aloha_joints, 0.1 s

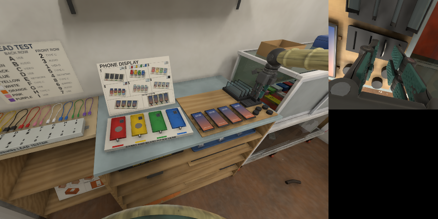R joints 127 50 34 73 -60 -74 -11, 833 -580 926, 0 0 -100, 32 -95 0, 26. Torso joints 533. Base. Camera 135 0 1391, 76 1 -65, 1 -100 0
[2.224, 0.875, 0.594, 1.281, -1.042, -1.299, -0.199, 0.23, 0.533, 0.000, 0.000, 0.000]

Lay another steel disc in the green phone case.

[2.205, 0.873, 0.588, 1.281, -1.041, -1.275, -0.200, 0.23, 0.533, 0.000, 0.000, 0.000]
